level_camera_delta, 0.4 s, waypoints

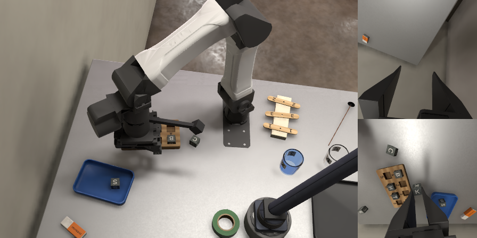R -21 902 499, 0 100 1, 4 1 -100, 19. L -102 844 20, -57 81 18, -6 18 -98, 75. Camera 973, 3 84 54, 100 -3 0

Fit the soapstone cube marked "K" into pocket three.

R465512542500500500496 L500500500
